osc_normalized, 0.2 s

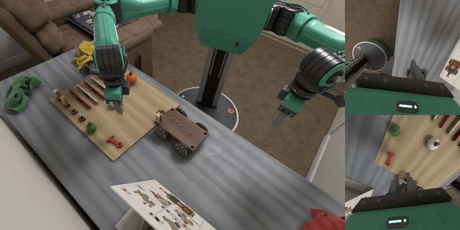R 721 -267 159, 0 0 -100, -94 -35 0, 19. L 620 265 230, 1 -2 -100, 93 -37 1, 46. Camera 1125 46 724, -61 -17 -78, -34 94 6

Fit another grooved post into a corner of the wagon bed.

[-0.001, 0.302, 0.005, 0.001, -0.001, 0.218, 0.99, 0.001, 0.002, -0.001, 0.000, 0.000, 0.000, 0.17]
